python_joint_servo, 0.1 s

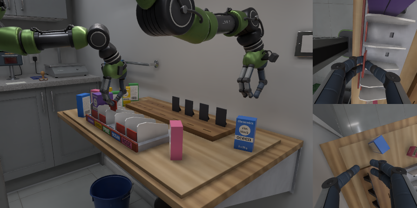R joints -3 26 70 -15 -67 -166, 655 -232 180, -17 -11 -98, -97 21 14, 23, tips 0 -21 146, 12 20 146, -12 20 146. L joints -28 -26 121 -16 -66 -149, 311 119 136, -13 0 -99, 99 0 -13, 0, tips 0 6 144, 12 -8 146, -12 -7 146. Torso joints 837. Base. Camera -72 -621 338, 60 76 -25, 78 -62 0
right.servo_j([-0.051, 0.457, 1.225, -0.266, -1.175, -2.899])
right.gripper.move(0.023)
right.move_thumb(0.000, -0.021, 0.146)
right.move_index(0.012, 0.020, 0.146)
right.move_middle(-0.012, 0.020, 0.146)
left.servo_j([-0.495, -0.453, 2.110, -0.281, -1.158, -2.595])
left.gripper.move(0.000)
left.move_thumb(0.000, 0.006, 0.144)
left.move_index(0.012, -0.008, 0.146)
left.move_middle(-0.012, -0.007, 0.146)
torso.move(0.837)
base.move(0.000, 0.000, 0.000)

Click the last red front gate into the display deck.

right.move_thumb(0.000, -0.020, 0.146)
right.move_index(0.012, 0.019, 0.147)
right.move_middle(-0.012, 0.019, 0.147)
left.servo_j([-0.515, -0.471, 2.065, -0.300, -1.113, -2.557])
left.move_thumb(0.000, -0.029, 0.116)
left.move_index(0.012, 0.024, 0.126)
left.move_middle(-0.012, 0.024, 0.126)
